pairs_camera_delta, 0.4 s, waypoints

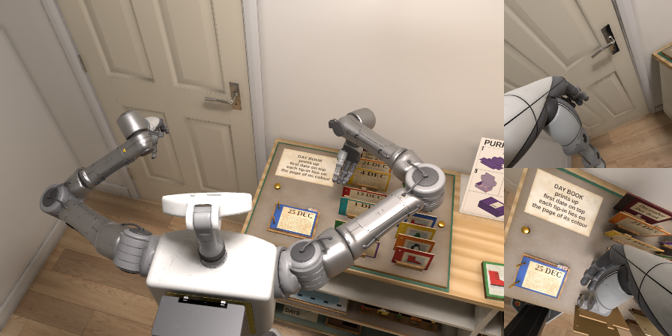R 296 36 1630, -41 91 7, 37 9 93, 17, tips 16 34 135, 25 67 135, 6 67 135, -11 68 132. L -334 -91 1686, 7 63 78, -15 77 -61, 104, tips 9 10 133, 25 -112 135, 7 -113 135, -11 -113 131. Base. Camera 1523, -6 -63 -78

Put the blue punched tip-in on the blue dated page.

R: position x=+147 y=+30 z=-33 rotation rx=+20.7 ry=+0.5 rz=-5.6 grip=+1 thumb thumb_x=+0 thumb_y=+0 thumb_z=+0 middle middle_x=+0 middle_y=+1 middle_z=+0 ring ring_x=+0 ring_y=+0 ring_z=+0 | L: position x=+1 y=+0 z=+0 rotation rx=+0.1 ry=-0.1 rz=+0.0 | base forward=+0 left=+0 turn_left=+0.0
